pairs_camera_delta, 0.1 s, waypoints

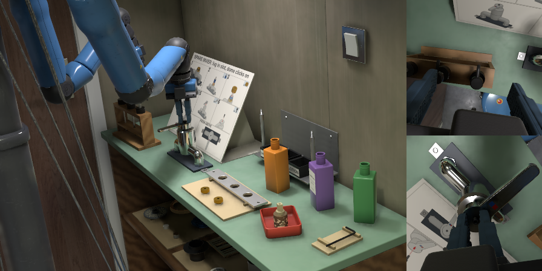R -59 -54 2024, 10 93 35, -99 6 12, 16. L -216 -193 2170, 25 82 52, 48 36 -80, 94. Base. Camera 801, -10 -93 -35

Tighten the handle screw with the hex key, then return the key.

R: position x=-1 y=+0 z=+0 rotation rx=+0.1 ry=-0.2 rz=-0.2 | L: position x=+0 y=+0 z=-1 rotation rx=-0.2 ry=+0.2 rz=+0.1 | base forward=+0 left=+0 turn_left=+0.0
